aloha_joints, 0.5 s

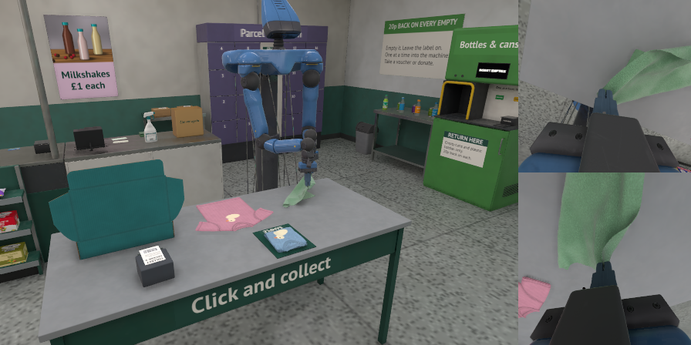R joints -22 11 93 -1 -100 -139, 484 -58 116, 7 0 -100, 32 95 2, 2. L joints -32 -14 120 -3 -101 48, 324 74 117, 10 0 -100, 28 -96 3, 1. Torso joints 806. Base. Camera 1965 -1092 830, -84 42 -34, 44 90 -1
[-0.564, -0.247, 2.090, -0.051, -1.757, 0.841, 0.01, -0.385, 0.185, 1.621, -0.026, -1.745, -2.431, 0.02, 0.806, 0.000, 0.000, 0.000]

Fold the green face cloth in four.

[-0.502, -0.199, 2.186, -0.075, -1.846, 0.464, 0.01, -0.352, 0.170, 1.783, -0.050, -1.821, -2.263, 0.00, 0.806, 0.000, 0.000, 0.000]
